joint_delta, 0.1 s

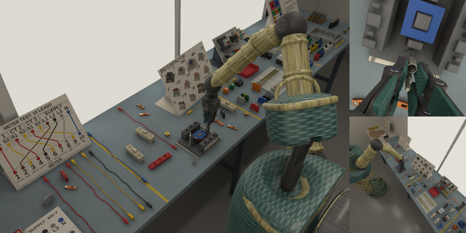R joints 146 28 -2 115 -40 -34 106, 644 -403 109, 0 0 -100, 100 0 0, 13. Torso joints 630. Base. Camera -121 662 1298, 51 -54 -67, -72 -69 0

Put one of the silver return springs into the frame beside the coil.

R480497498500495522505496 B500500500
